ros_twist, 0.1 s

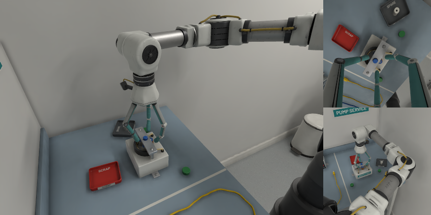R 535 61 114, 0 0 -100, -63 -78 0, 57, tips 0 -35 200, 31 17 199, -30 17 199. Base. Camera 296 476 550, 34 -76 -56, -91 -41 0

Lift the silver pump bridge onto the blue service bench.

twist: {linear: {x: 0.009, y: -0.003, z: -0.016}, angular: {x: -0.08, y: 0.01, z: -0.06}}
gripper: {position: 0.057}
thumb: {thumb_x: 0.000, thumb_y: 0.000, thumb_z: 0.000}
index: {index_x: 0.000, index_y: 0.000, index_z: 0.000}
middle: {middle_x: 0.000, middle_y: 0.000, middle_z: 0.000}
cmd_vel: {linear: {x: 0.000, y: 0.000}, angular: {z: 0.00}}
